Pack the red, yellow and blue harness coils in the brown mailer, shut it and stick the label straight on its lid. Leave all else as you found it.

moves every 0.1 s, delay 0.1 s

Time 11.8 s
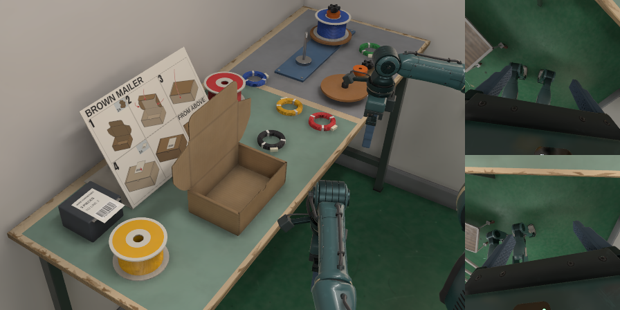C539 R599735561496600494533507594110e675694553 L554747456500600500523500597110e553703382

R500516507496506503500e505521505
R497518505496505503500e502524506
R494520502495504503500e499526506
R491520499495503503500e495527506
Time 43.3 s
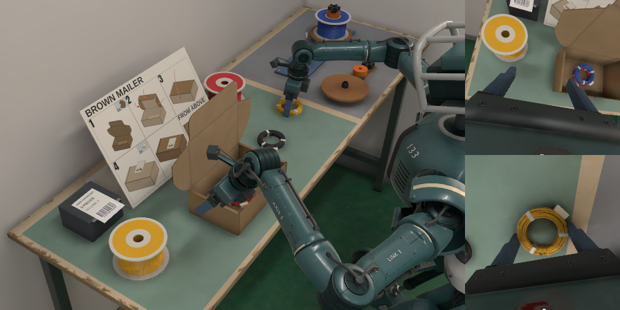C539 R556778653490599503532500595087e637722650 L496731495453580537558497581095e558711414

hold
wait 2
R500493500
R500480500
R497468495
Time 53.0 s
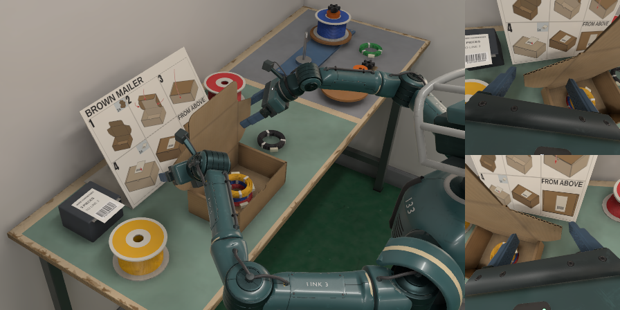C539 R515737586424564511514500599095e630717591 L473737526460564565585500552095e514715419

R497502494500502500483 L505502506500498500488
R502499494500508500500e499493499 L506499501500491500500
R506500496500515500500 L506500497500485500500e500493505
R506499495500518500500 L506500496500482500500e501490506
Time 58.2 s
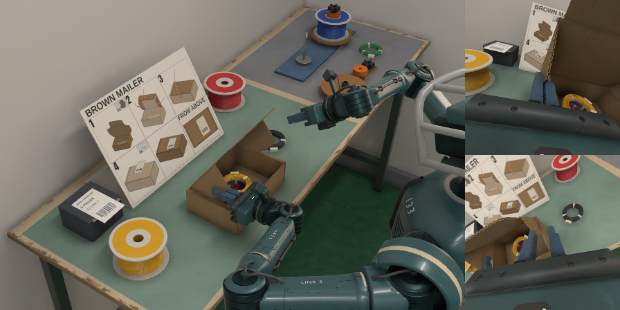C539 R549724565439560551574521564022e633708591 L495749521417507555555500584002e514727424

R508482506487513501540
R500482506488513501540e494486495
R493482507488513501534e492482493
R487482506488513502500e491479491
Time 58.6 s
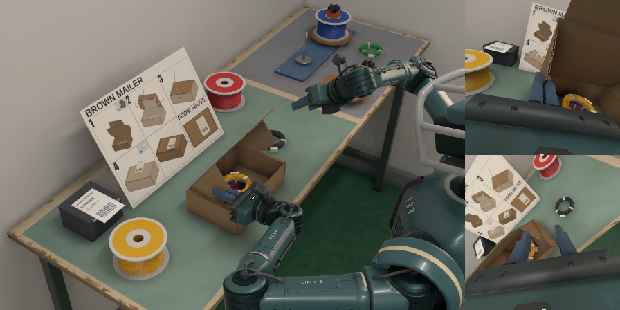C539 R552716568448569550584533543050e633704590 L495749521417507555555500584002e514727424

R483483506488513502500e489480490
R482482506488513502500e485484489
R482482506487512502500e483487488
R481485504487512502500e484486487
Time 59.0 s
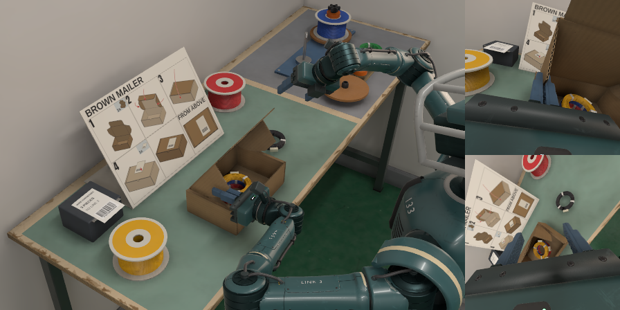C539 R546708571456577546590541518075e627695585 L495749521417507555555500584002e514727424

R480487502488513502500e484484485
R478491499488513502500e481488484
R476496496488512502500
R474503493488512502500
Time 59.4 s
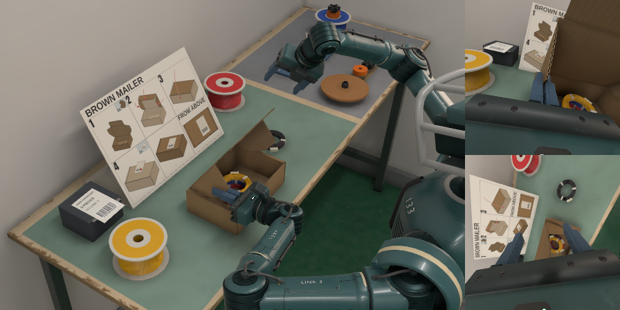C539 R537703572462584538590544492075e619689579 L495749521417507555555500584002e514727424

R474507490488513502500
R472510487488513502500
R472511485488512501500
R475512485489511501500
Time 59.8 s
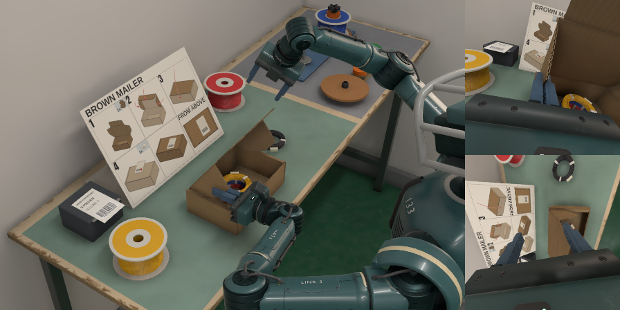C539 R525705568467590529584542466075e608690571 L495749521417507555555500584002e514727424

R480513483490510502500
R491514482494506501500
R501513482497502499500
R504514481497501496500
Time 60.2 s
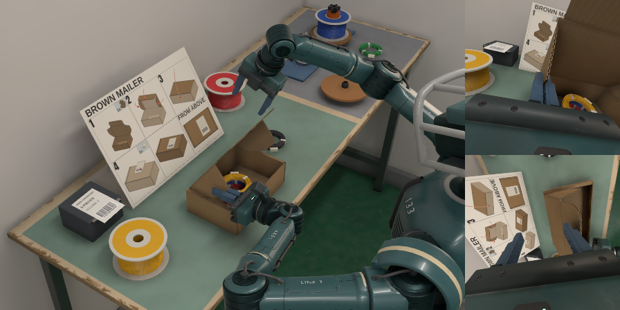C539 R517711560469593520578537449075e600692565 L495749521417507555555500584002e514727424

R503516481495500493500
R502521484494499491500e491504492
R503525489493499490500
R504527493493500490500
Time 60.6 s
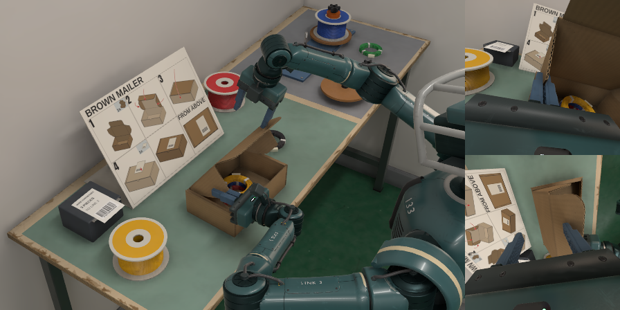C539 R519717553478597514581526447075e598694562 L495749521416506555555499584002e514728424

R503528494494500490495
R502527496494500491500
R499525498494500493491
R497522500496500494500
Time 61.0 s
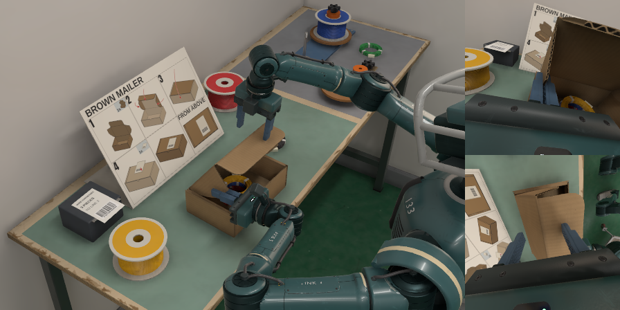C539 R521727551494600505583508445069e594699560 L495749521416506555555499584002e514728424

R494520502497500496484
R494518502
R495515503 L502499502498501500516
R496510503
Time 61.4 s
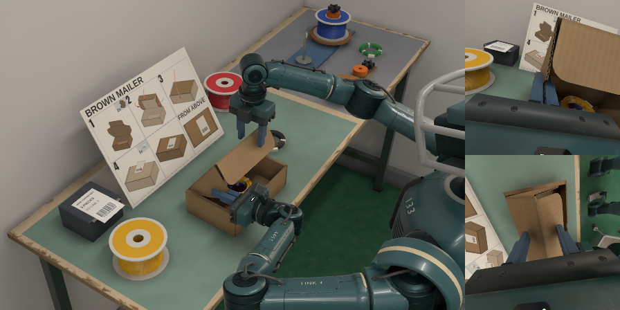C539 R519735551501600500584499445048e591702557 L495749521416507555555499584002e514728424

hold
hold
L501500499
L509499494
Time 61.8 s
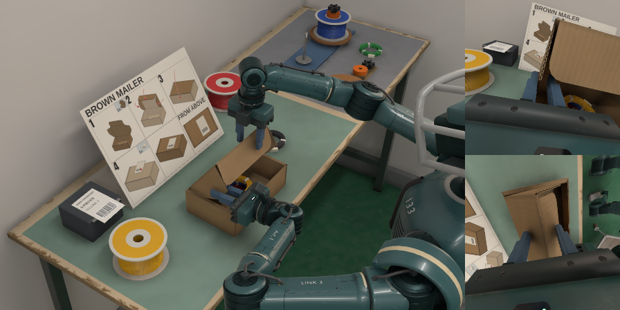C539 R519737552501600500584499445048e590703557 L495749521417507555555500583018e514727424

L518499488e500499496
L525499483e500498496
L529498481e500501496
L525498483e501504498
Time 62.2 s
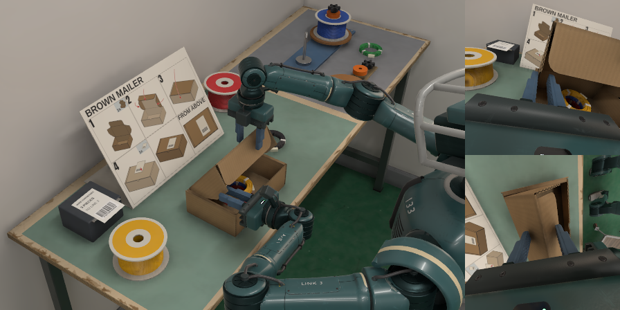C539 R519737552500600500584500445048e590703557 L503748516417507555555500583018e514727422

L518499488e500502499
L509500494
hold
hold
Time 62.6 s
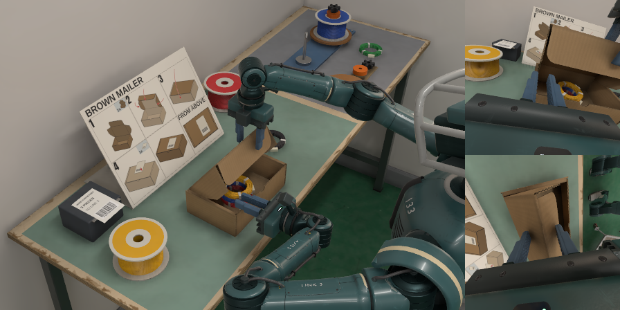C539 R519737552500600500584500445048e590703557 L511748511417507555555500583018e514728421

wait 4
L500500501
hold
hold
L499501500
R500502501501500501497 L498500498500500500512
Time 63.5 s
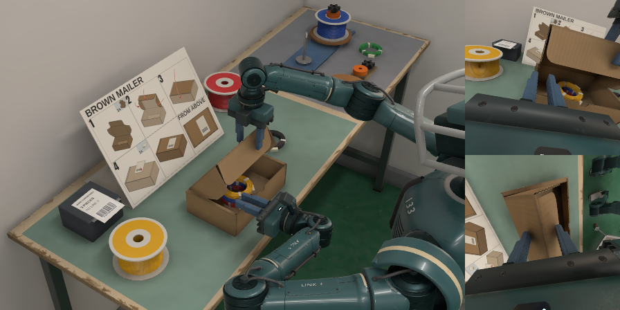C539 R519737552500600500584500445048e590703557 L511748511417507555555500583018e514728422

R502505499503500504509 L493497489
R504508498505500507508 L487493479499500501510
R506512496507500510500 L479491476494499501500e503485465
R508515496509500512506 L473492479489499502500e505480468
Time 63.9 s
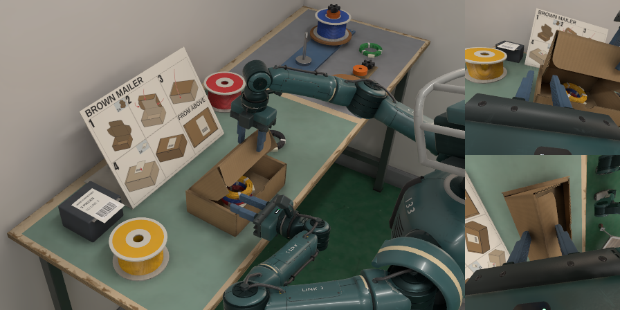C539 R520738551494600504583507445047e594705562 L508746506417507555555501583032e514727414

R509517495510499513508 L472493487485499503500
R509519495510499513500 L473495493482498502500
R507520496510499514500e516508517 L474496497481498502500
R506520497510499513490 L474496497482499503500
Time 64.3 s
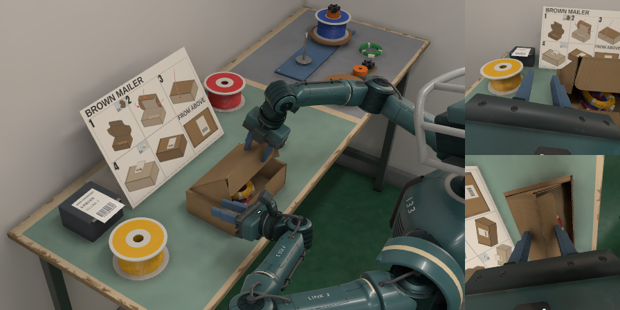C539 R523744549474595519579532447045e602710573 L496743500415516551553521582032e516718404

R505520498510500514500 L473496496481499503500
R505520498509499512507 L474495496481498503500
R505515497502499504500 L475495496482498503500e501483503
R505509497494499496512 L474495496482498503500
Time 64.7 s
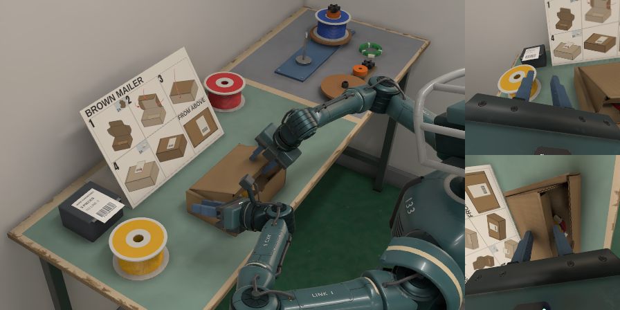C539 R525752547455583531570555454043e608713578 L485741498413525543550546574032e516713403

R504505498489499491500 L473495496482498503500
R505506498487499488504 L474495498481499503500
R505507497486499487500 L475496499481498503500
R505507497485499488500 L476497501482498503500
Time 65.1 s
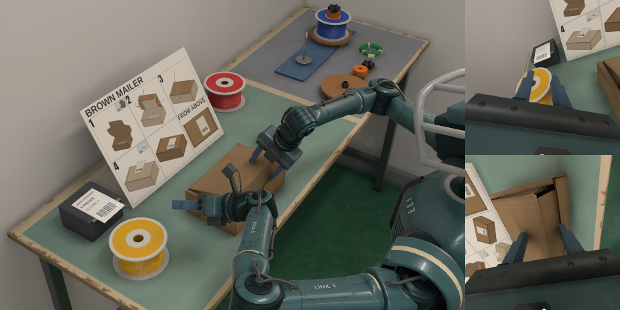C539 R527754546463591519575541448060e608715579 L473739497411532533546567559032e517706406

R504506498485499488500e497503498 L476498504482498503500e498495509
R503505499486499488500 L476499507482498503500e499489523
R502504499486499488500 L477501510482498502500e500486529
R502504500487499489500 L478500512482499503500e500491531
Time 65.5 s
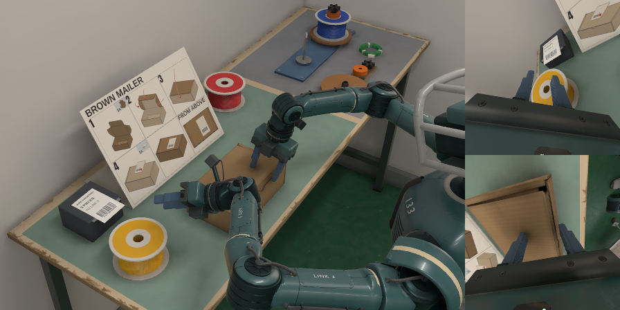C539 R529756544480598498581516443060e607717578 L462738498409536521541582539032e516703414

R501503500492499493500 L478502513482499503500e501495532
L478503516481498503500
L479503519481498503500
L479505519482499503500
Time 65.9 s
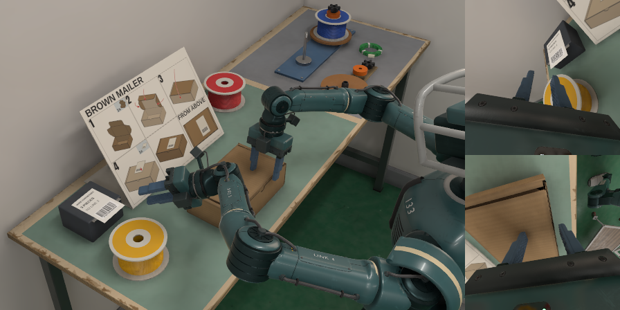C539 R529757544490598485582500443060e604719576 L452738504407536508537592515032e517700429

L479504520482499503500
L479505520483498502500
L482504518485499502500
L486503514488499502500
